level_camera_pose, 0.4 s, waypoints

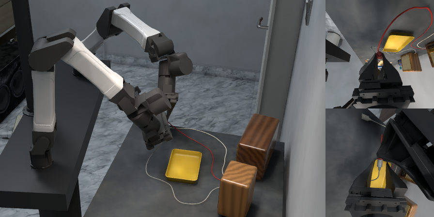R 19 851 1265, 47 79 40, 85 -52 1, 36. L 21 849 1296, -4 78 -62, 100 6 1, 14. Camera 958, 1 52 85, 100 -2 0
R505713566547579540585448501036 L505712574496578438600506501014

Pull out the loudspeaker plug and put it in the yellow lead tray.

R505713566548578540585448501003 L505712574496578438600506501004
